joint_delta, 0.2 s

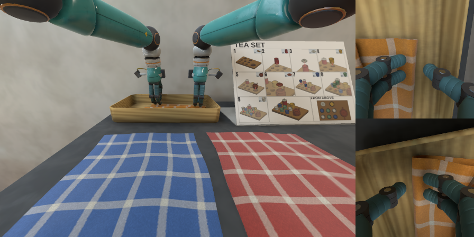R joints 105 21 -59 29 69 -83 -143, 710 -90 839, 15 -1 -99, -98 15 -15, 21, tips 0 -20 145, 12 19 147, -12 19 146. L joints 107 23 -69 28 -102 73 20, 736 89 842, 25 -3 -97, 96 -14 26, 22, tips 0 20 145, 12 -19 147, -12 -19 147. Torso joints 410. Base. Head 0 23. Camera 192 0 974, 92 0 -39, 0 -100 0

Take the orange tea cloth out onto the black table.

R499494500489499505495501t500500500i500500500m500500500 L493505498513496491508501t500500500i500500500m500500500 B500500500 E500500
